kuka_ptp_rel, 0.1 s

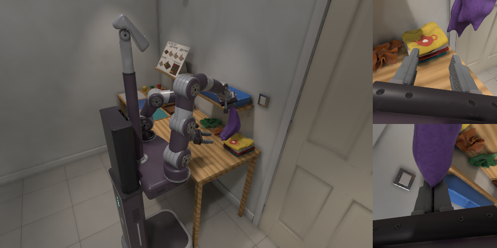R joints -16 12 -17 118 1 20 -40, 523 -59 434, 70 20 -69, -63 63 -45, 7. L joints -22 28 45 120 2 -89 163, 457 35 170, 91 -34 -24, -40 -87 -28, 53. Torso joints 682. Base. Camera -328 -836 951, 48 72 -50, 84 -55 2

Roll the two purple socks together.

R: PTP_REL {A1 0.51, A2 0.13, A3 0.00, A4 -0.20, A5 3.16, A6 0.20, A7 -3.92}
R: GRIP(6.8)
L: PTP_REL {A1 0.60, A2 -0.21, A3 -0.22, A4 0.09, A5 -1.08, A6 0.38, A7 -0.24}
